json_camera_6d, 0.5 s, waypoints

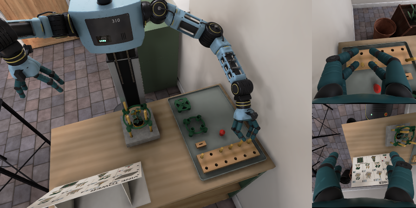R -409 -56 695, 6 58 81, 99 -16 5, 112, tips 19 -66 131, 19 66 131, -19 66 131, -19 -66 131. L 404 145 871, 15 97 16, -99 16 -5, 22, tips 19 19 131, 19 -19 131, -19 -19 131, -19 19 131. Base. Camera 951, -6 -58 -81
{"right": {"position": [-0.409, -0.056, 0.695], "rotation": [-0.158, -0.796, 0.584, 0.986, -0.162, 0.047], "gripper": 0.112, "thumb": [0.019, -0.066, 0.131], "index": [0.019, 0.066, 0.131], "middle": [-0.019, 0.066, 0.131], "ring": [-0.019, -0.066, 0.131]}, "left": {"position": [0.404, 0.145, 0.871], "rotation": [0.077, 0.150, -0.986, -0.985, 0.164, -0.052], "gripper": 0.022, "thumb": [0.019, 0.019, 0.131], "index": [0.019, -0.019, 0.131], "middle": [-0.019, -0.019, 0.131], "ring": [-0.019, 0.019, 0.131]}, "base": [0.000, 0.000, 0.000]}

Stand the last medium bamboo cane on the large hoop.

{"right": {"position": [-0.409, -0.057, 0.695], "rotation": [-0.159, -0.796, 0.584, 0.986, -0.163, 0.046], "gripper": 0.112, "thumb": [0.019, -0.066, 0.131], "index": [0.019, 0.066, 0.131], "middle": [-0.019, 0.066, 0.131], "ring": [-0.019, -0.066, 0.131]}, "left": {"position": [0.410, 0.170, 0.903], "rotation": [0.098, 0.147, -0.984, -0.979, 0.191, -0.069], "gripper": 0.022, "thumb": [0.019, 0.019, 0.131], "index": [0.019, -0.019, 0.131], "middle": [-0.019, -0.020, 0.131], "ring": [-0.019, 0.019, 0.131]}, "base": [0.000, 0.000, 0.000]}
